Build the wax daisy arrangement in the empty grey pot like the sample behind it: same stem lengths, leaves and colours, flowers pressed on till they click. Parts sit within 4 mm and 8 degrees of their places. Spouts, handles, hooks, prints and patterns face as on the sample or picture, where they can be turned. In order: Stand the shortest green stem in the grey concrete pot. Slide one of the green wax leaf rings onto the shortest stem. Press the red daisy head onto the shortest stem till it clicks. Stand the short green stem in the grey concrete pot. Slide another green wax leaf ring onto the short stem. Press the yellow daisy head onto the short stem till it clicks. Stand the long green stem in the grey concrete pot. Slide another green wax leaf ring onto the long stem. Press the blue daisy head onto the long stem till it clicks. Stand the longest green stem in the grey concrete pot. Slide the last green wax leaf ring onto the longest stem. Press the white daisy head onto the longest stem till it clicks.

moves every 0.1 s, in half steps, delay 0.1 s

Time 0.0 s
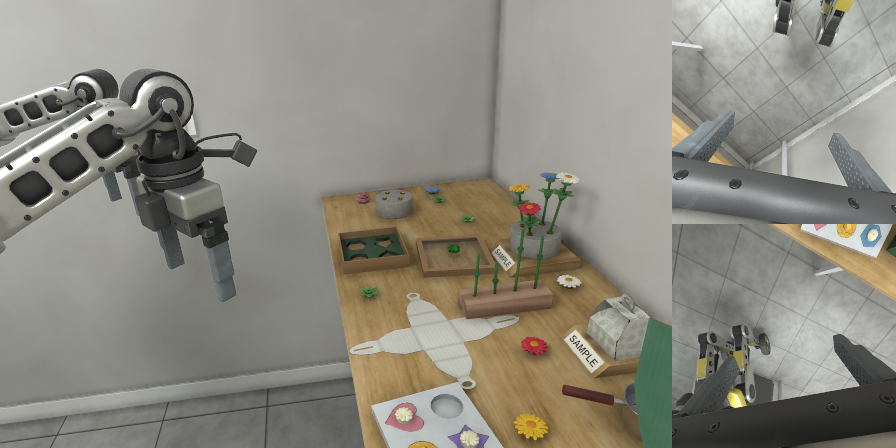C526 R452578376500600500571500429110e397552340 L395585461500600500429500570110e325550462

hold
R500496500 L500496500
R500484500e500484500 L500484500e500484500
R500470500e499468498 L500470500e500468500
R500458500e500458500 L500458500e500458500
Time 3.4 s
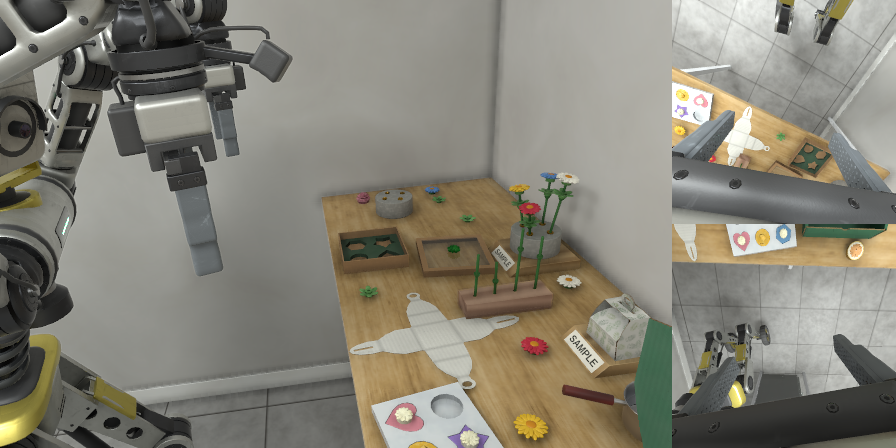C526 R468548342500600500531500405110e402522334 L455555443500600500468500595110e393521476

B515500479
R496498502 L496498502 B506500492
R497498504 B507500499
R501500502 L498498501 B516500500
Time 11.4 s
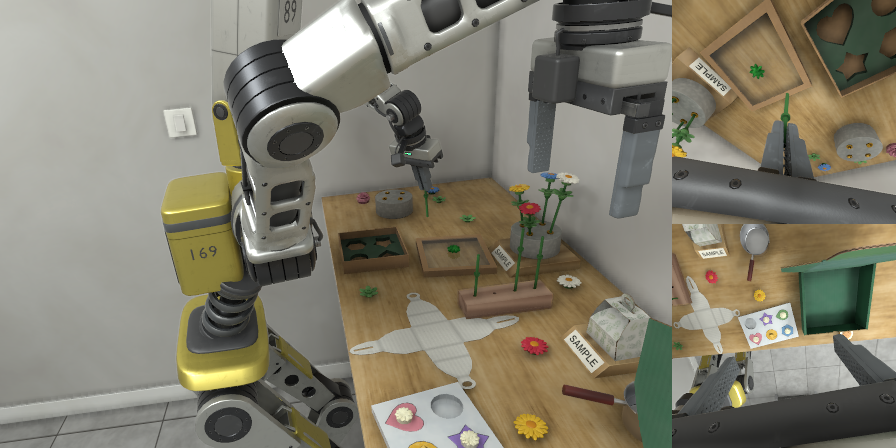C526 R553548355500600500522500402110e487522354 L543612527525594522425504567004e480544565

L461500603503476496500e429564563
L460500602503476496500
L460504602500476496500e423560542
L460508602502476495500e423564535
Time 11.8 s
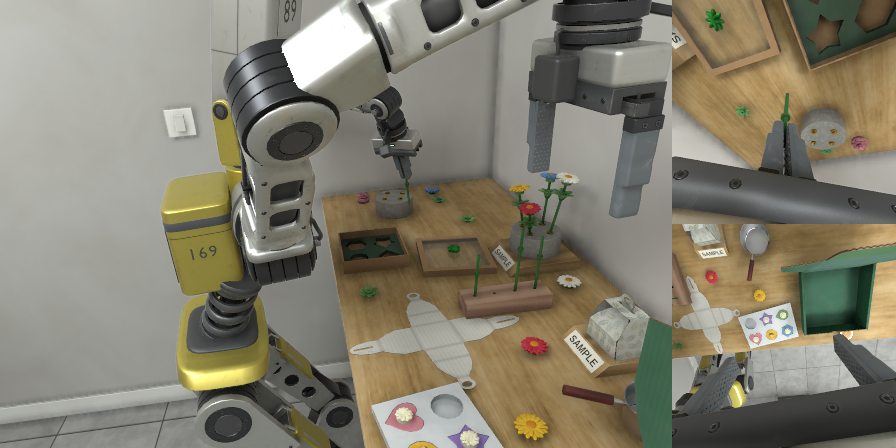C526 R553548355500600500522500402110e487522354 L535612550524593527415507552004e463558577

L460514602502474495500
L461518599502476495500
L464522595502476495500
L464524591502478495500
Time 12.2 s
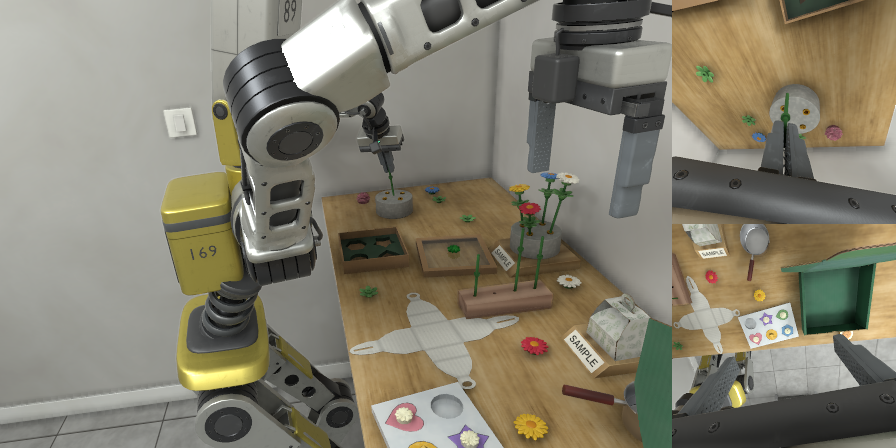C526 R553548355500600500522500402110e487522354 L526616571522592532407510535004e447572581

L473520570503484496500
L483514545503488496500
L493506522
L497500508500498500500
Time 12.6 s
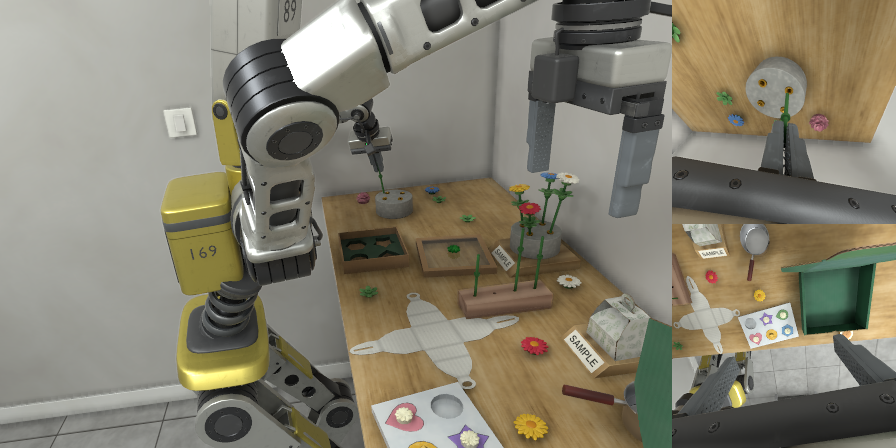C526 R553548355500600500522500402110e487522354 L522619582521591535404512527004e441578581

hold
L501500497
hold
L500502500
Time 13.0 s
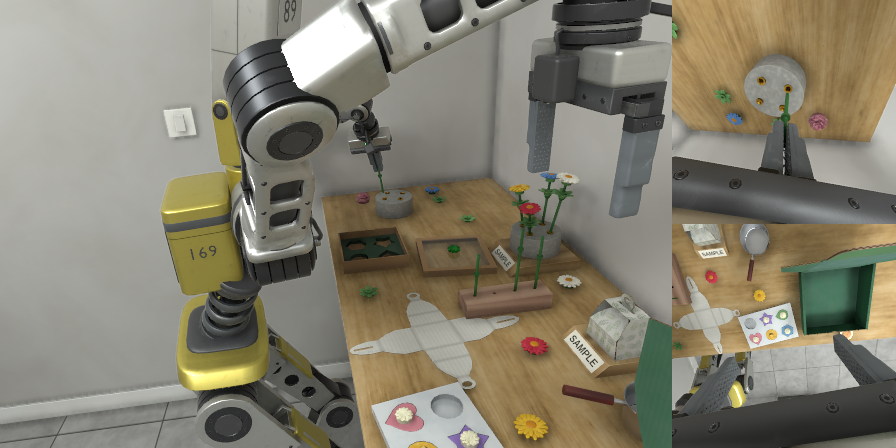C526 R553548355500600500522500402110e487522354 L522619582521591535404512527004e441578581

L502510504
L503520505
L502522504
L501520502499500498500
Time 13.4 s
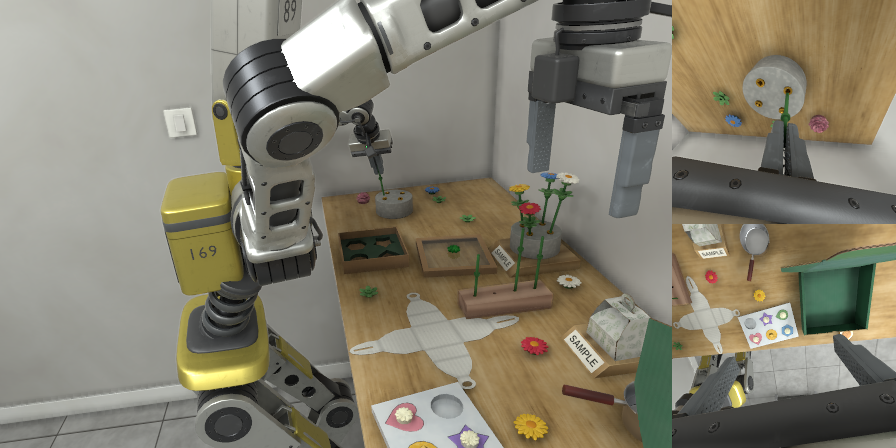C526 R553548355500600500522500402110e487522354 L522623583521591535404512527004e441578581

L503516501
L503516501
L504522503
L506532504
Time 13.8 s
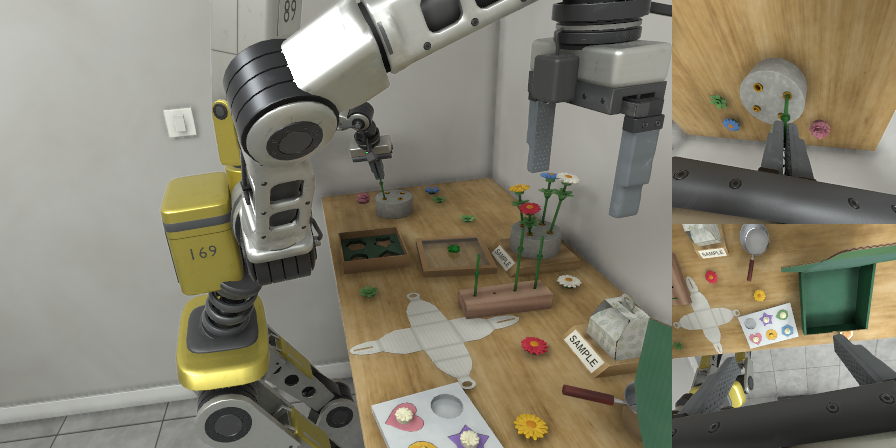C526 R553548355500600500522500402110e487522354 L523627583522591534404513527004e441579581

L506534504
L504528503
L503520501
L503514501
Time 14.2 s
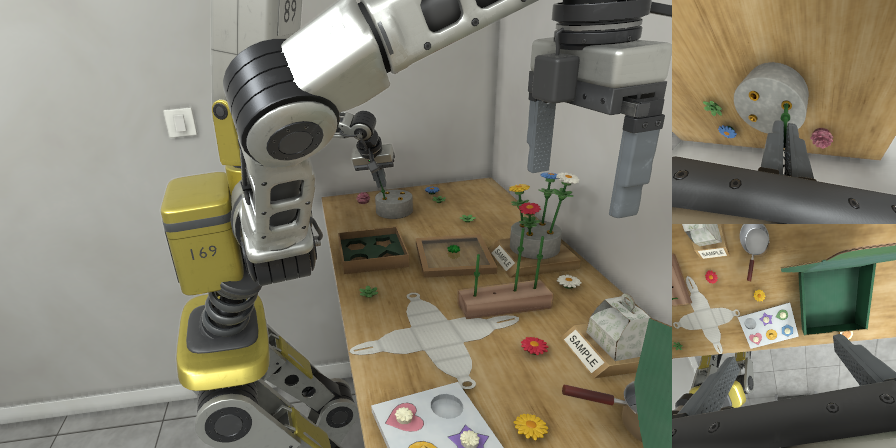C526 R553548355500600500522500402110e487522354 L524633584522591534404513527004e441579581

L500508500
L500508500498500501500
hold
hold
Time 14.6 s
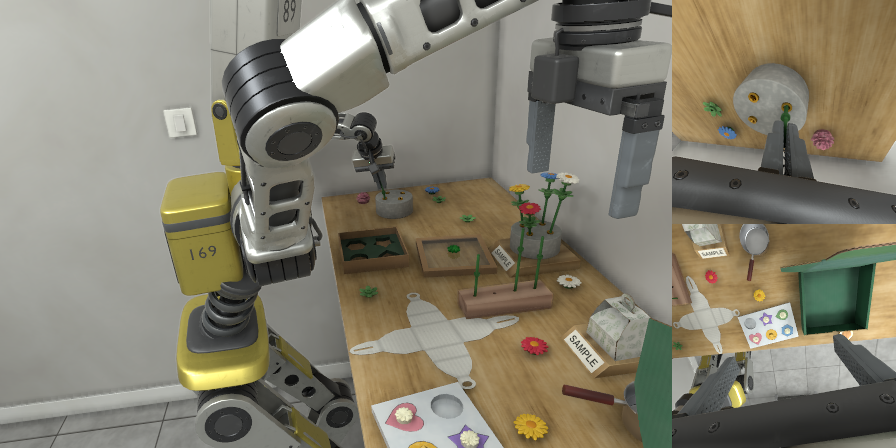C526 R553548355500600500522500402110e487522354 L524633584522591535404513527004e442579581

L498508501498500501518
hold
hold
hold
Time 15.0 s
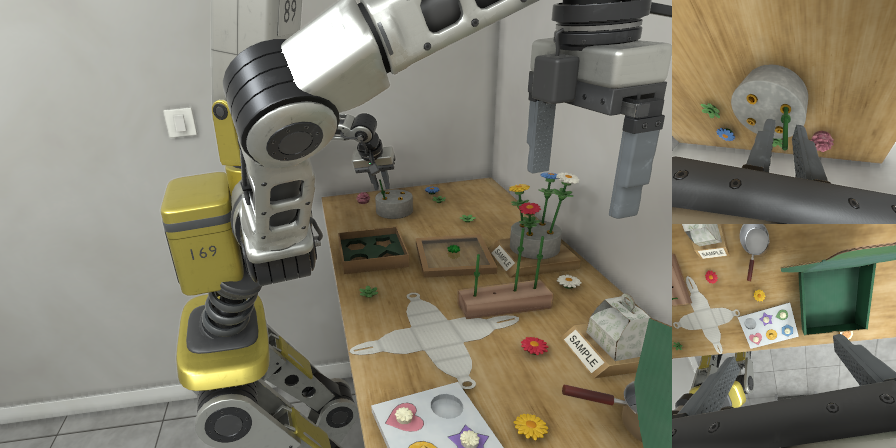C526 R553548355500600500522500402110e487522354 L524634584521592534404512527022e442579581

L500496500
L499480498
L495462494
L489448474499504503500
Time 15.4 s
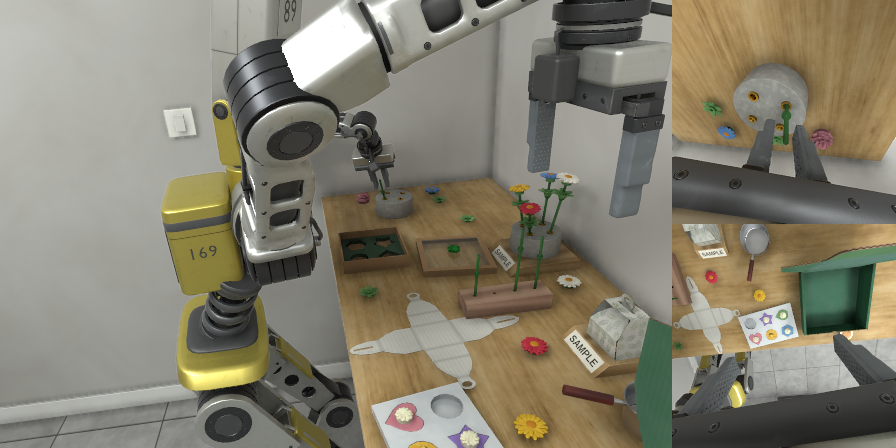C526 R553548355500600500522500402110e487522354 L523630584521592534404512526022e441579581

L483446450496510506527
L484468421493514513500
L484494398490518516500
L483508389490522516500
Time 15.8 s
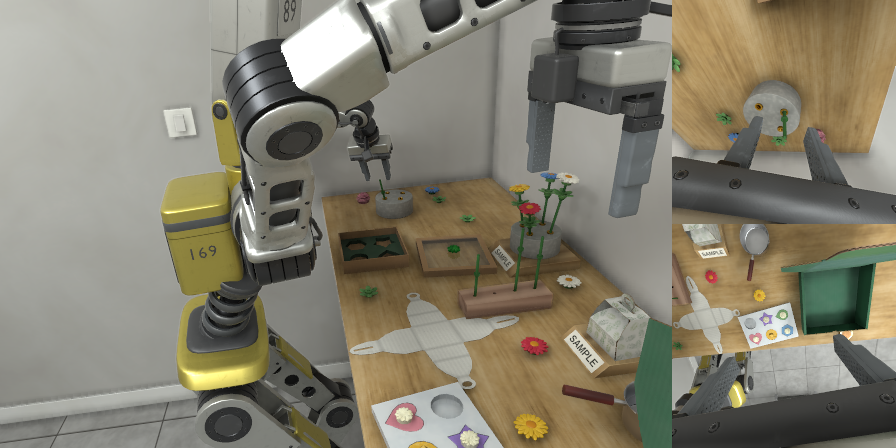C526 R553548355500600500522500402110e487522354 L520623568517595528407506536049e444576581

L483510387490522516500
L483512385489522517500
L483512385489522517500
L482516386488522515500
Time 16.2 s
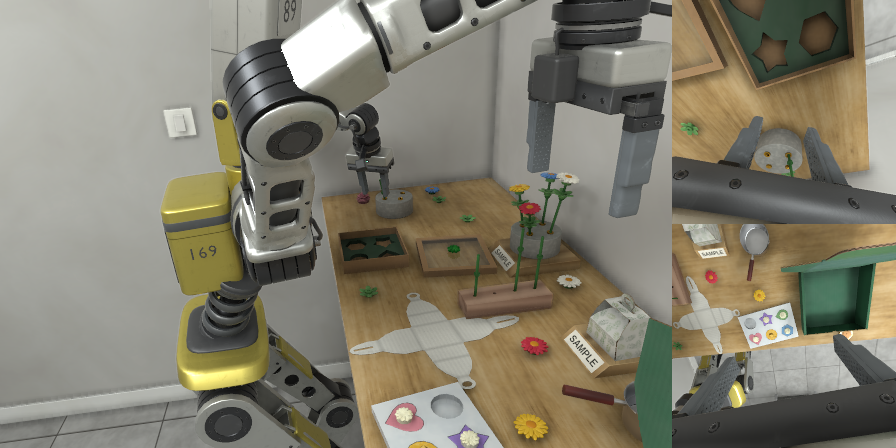C526 R553548355500600500522500402110e487522354 L516625543509598519414498551049e457569580

L483520387488522515500e579462479
L484526387485522514500e585464472
L485530388485522514500
L483534389484524513500
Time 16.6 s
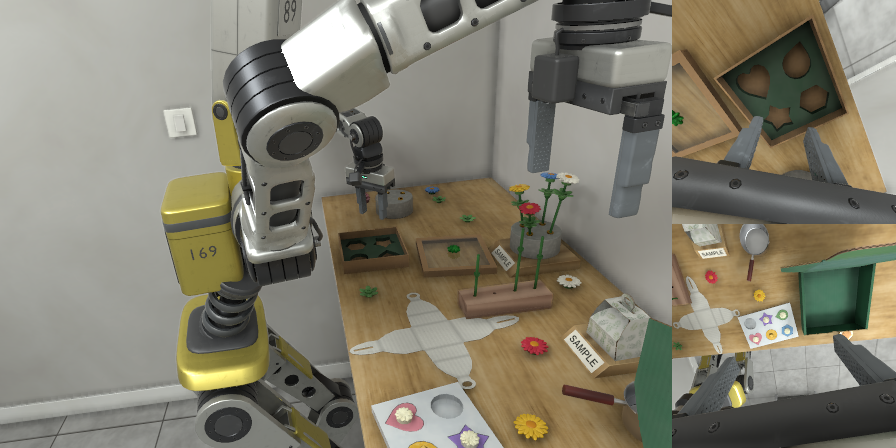C526 R553548355500600500522500402110e487522354 L512630519501600509424495564049e475562575

L483536389483524511500
L483538389483522511500e592502448
L484540391483522511500e591508440
L485538393483522511500
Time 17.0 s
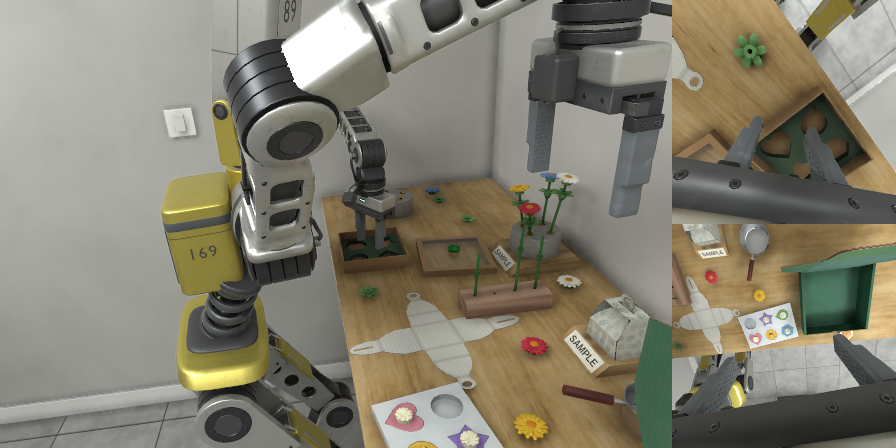C526 R553548355500600500522500402110e487522354 L508638496493600499437496577049e495562563

L485536397485520510500
L489528418487516509500
L494518445489512505500
L498510474
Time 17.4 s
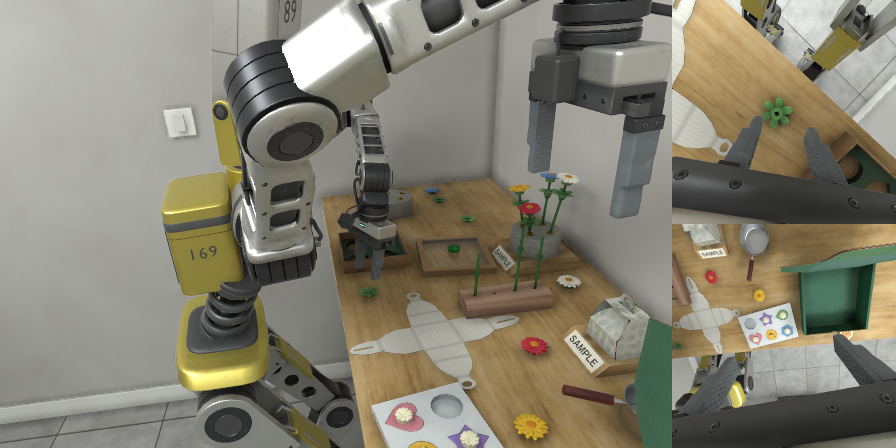C526 R553548355500600500522500402110e487522354 L506644478485599491447499585049e508567551

L500504491
hold
hold
L500510500
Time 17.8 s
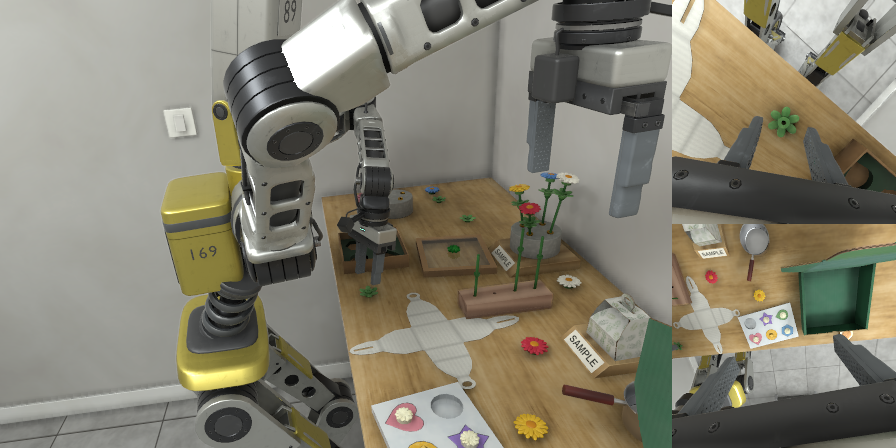C526 R553548355500600500522500402110e487522354 L506644477485598490447500585049e509568551

L501522502
L501534502
L500542500
L500538500e508516494
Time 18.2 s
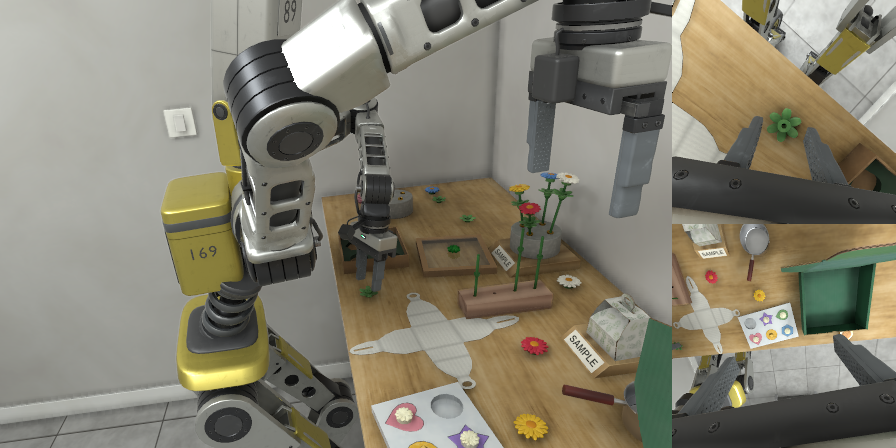C526 R553548355500600500522500402110e487522354 L506651477485598490447500585049e510572550

L500528500
L500514500
hold
hold
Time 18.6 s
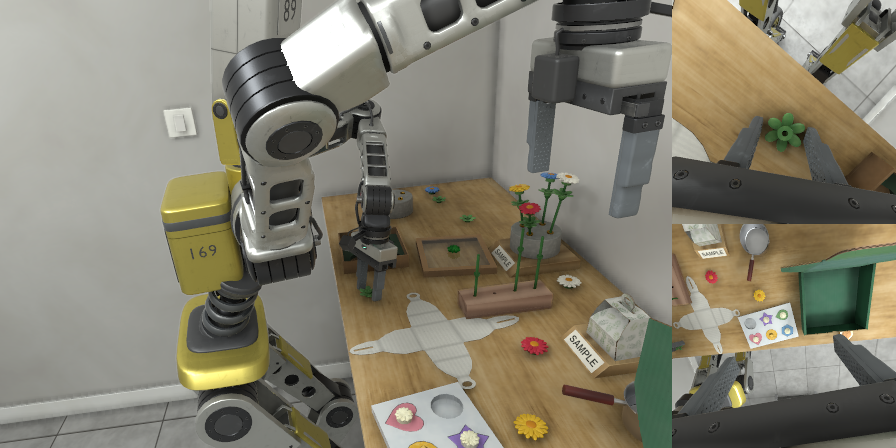C526 R553548355500600500522500402110e487522354 L506655477485598490447500585049e511574549

L500500500500500500497
L500500500500500500496
hold
L500500500500500500497
hold
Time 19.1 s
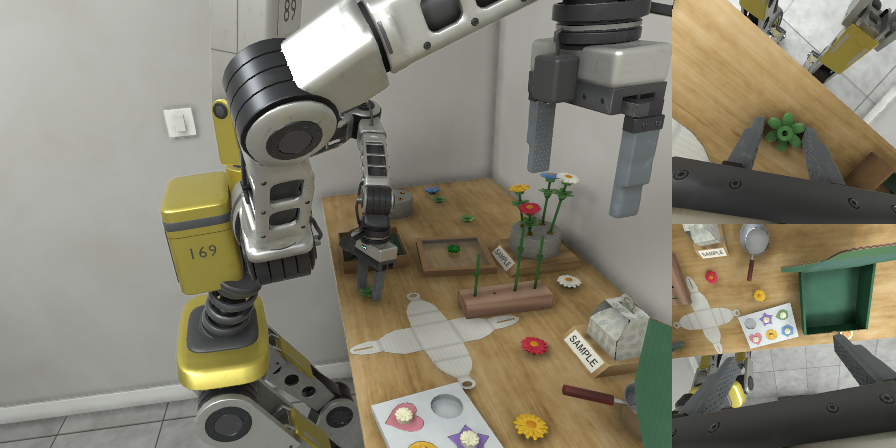C526 R553548355500600500522500402110e487522354 L506655477485598490447500585042e511574549

L500500500500500500497
hold
L500500500500500500497
hold
hold
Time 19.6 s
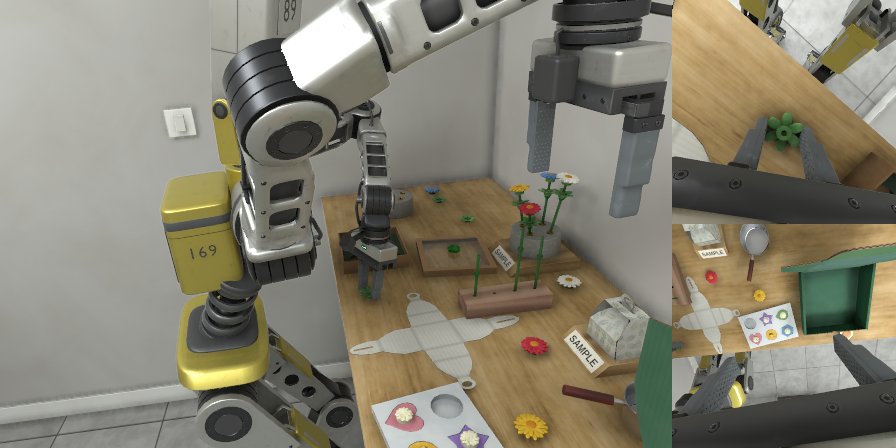C526 R553548355500600500522500402110e487522354 L506655477485598490447500585037e511574549

L500490500
L501474502
L502460517502494499500
L505448545501488497500
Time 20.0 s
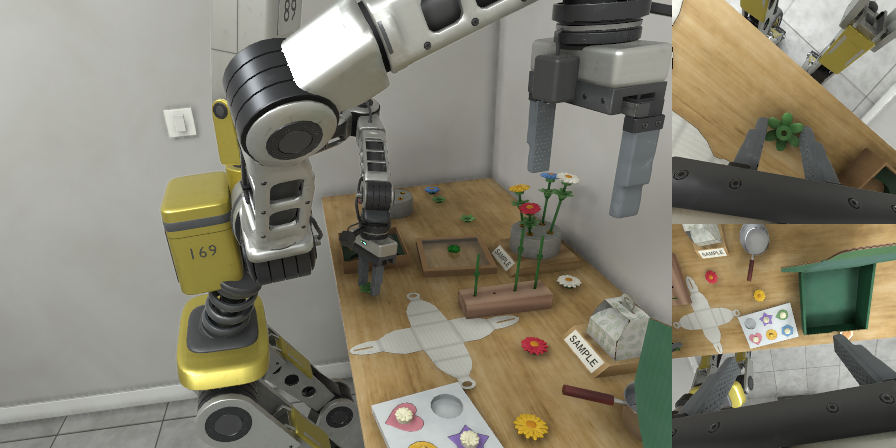C526 R553548355500600500522500402110e487522354 L506650479486599491446500584037e509571551

L510446571503480496500
L511454587502476495500
L512460593502474495500
L511462596504474494500e394488566
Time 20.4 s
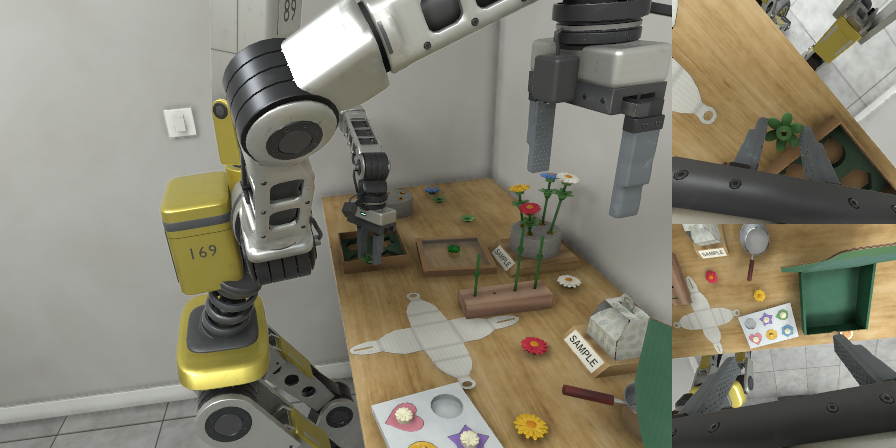C526 R553548355500600500522500402110e487522354 L508639496491599489432502574037e491566568

L513462595504474494500
L513460595504474495500
L514462596503474496500
L513464599502474495500
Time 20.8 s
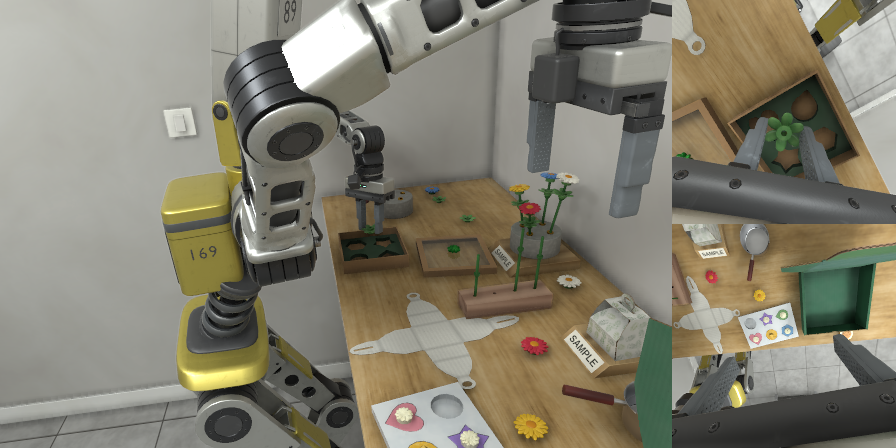C526 R553548355500600500522500402110e487522354 L511631517498599490419504559037e467567578

L513468599504474494500
L515472600504474494500
L516476602502474495500
L515478603499472494500
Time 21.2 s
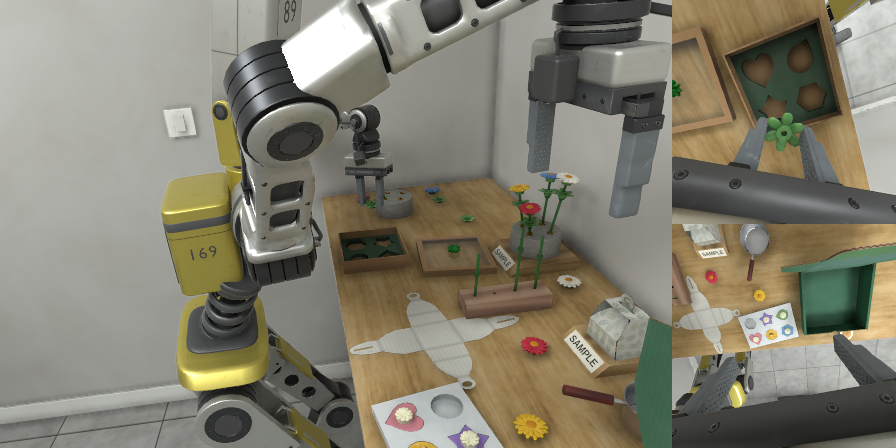C526 R553548355500600500522500402110e487522354 L514624539504599491410508542037e450574581

L514482601499472494500
L514484601501474493500
L515486603501474493500
L515488603499474494500
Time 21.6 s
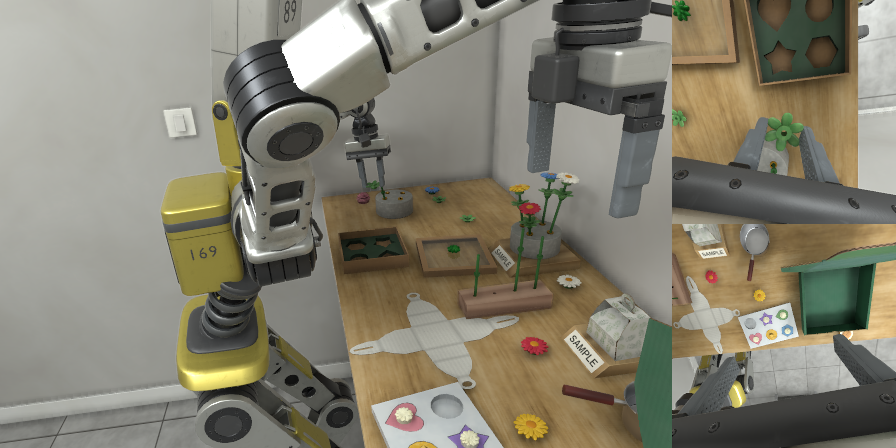C526 R553548355500600500522500402110e487522354 L517621561511599491403513523037e441579581

L514488601499474494500
L513486599499474494500
L512488584500478496500
L508492559501486497500
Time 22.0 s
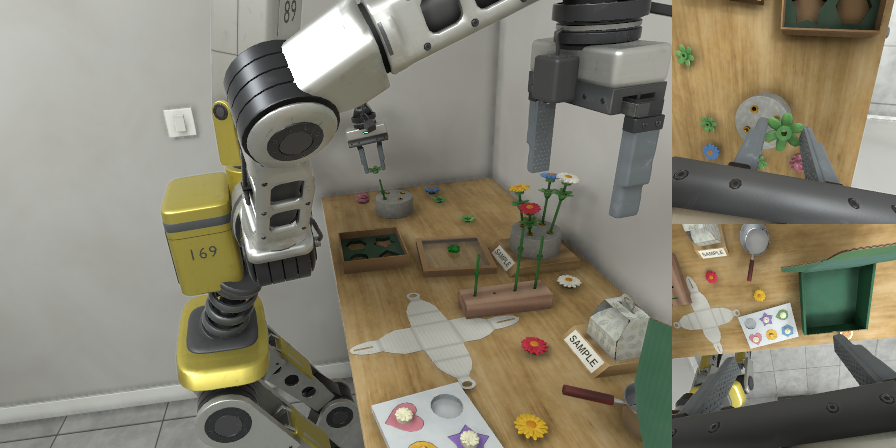C526 R553548355500600500522500402110e487522354 L519618582517598492402517504037e440579581

L506494533501492497500
hold
L501500502
hold
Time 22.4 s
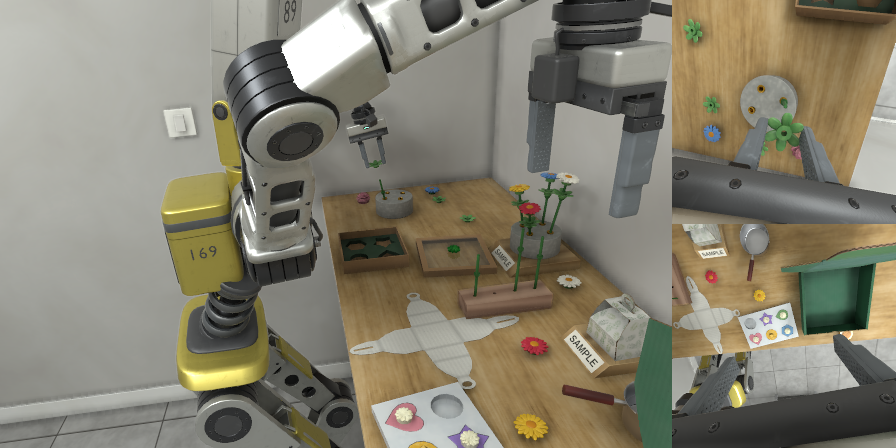C526 R553548355500600500522500402110e487522354 L520617587518598493402518501037e440579581

hold
L503508492
L504518482
L504526478
L505526479
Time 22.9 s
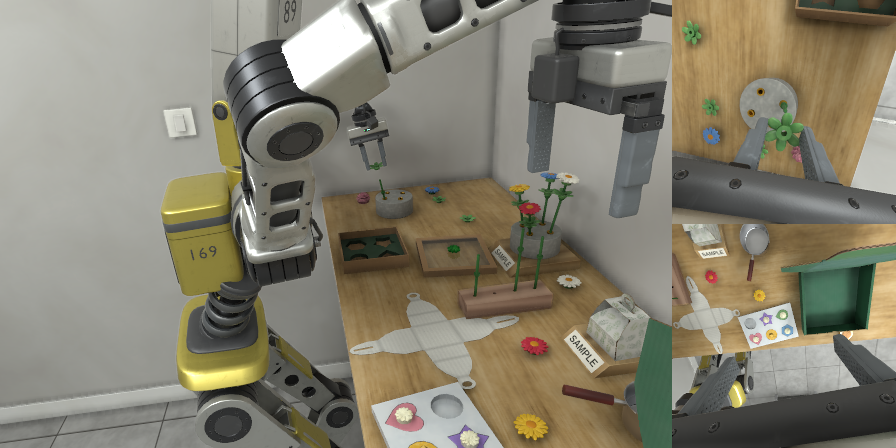C526 R553548355500600500522500402110e487522354 L520620584518598493402518501037e440579581

L505524488
L504520495
L503516501
L503514501
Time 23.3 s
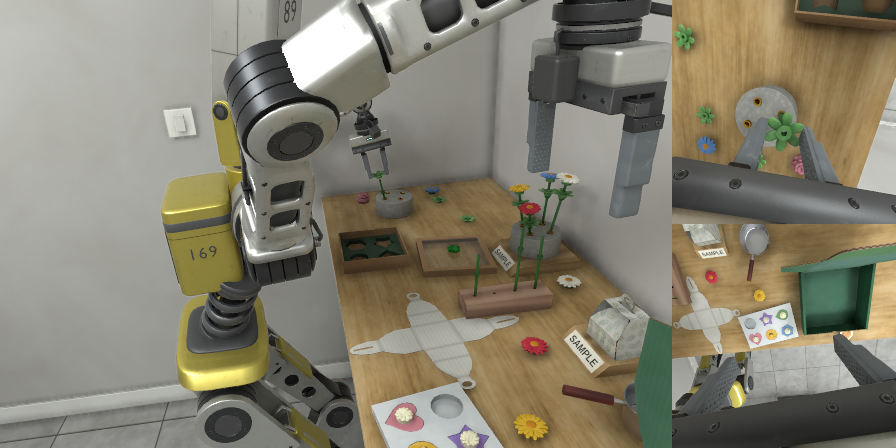C526 R553548355500600500522500402110e487522354 L521625582518598493402518501037e440580581

L504516503
L504520503
L506528504
L506534504
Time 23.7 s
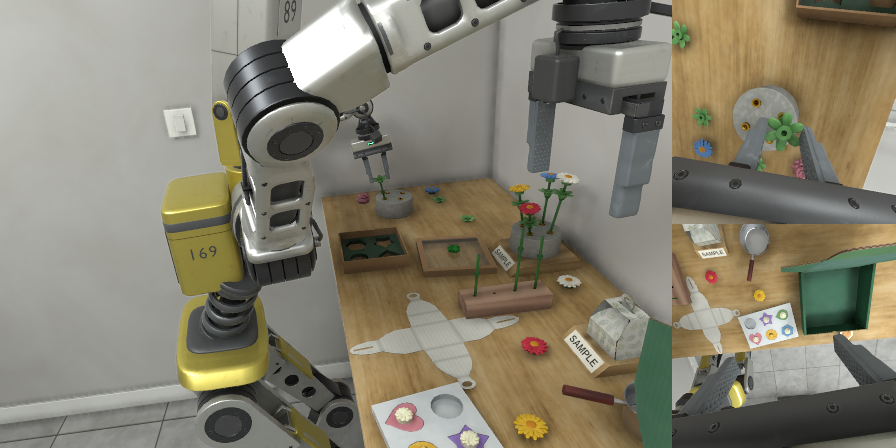C526 R553548355500600500522500402110e487522354 L522629582518598493402518501037e441580581

L506532504
L504528503
L504520503
L503514501
